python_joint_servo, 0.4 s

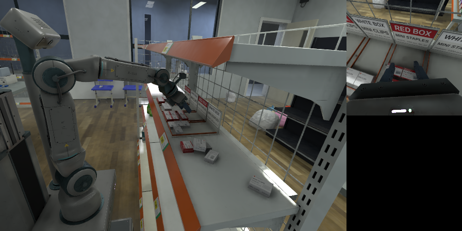R joints -39 -6 -16 106 -3 37 3, 530 180 1005, 64 25 -73, 36 -93 0, 52. Torso joints 258. Base. Camera 290 -560 1280, 22 90 -38, 98 -21 5
arm.servo_j([-0.674, -0.105, -0.283, 1.843, -0.060, 0.646, 0.045])
arm.gripper.move(0.052)
torso.move(0.258)
base.move(0.000, 0.000, 0.000)

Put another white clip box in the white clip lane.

arm.servo_j([-0.715, -0.118, -0.687, 1.829, 0.375, 0.753, -0.671])
arm.gripper.move(0.051)
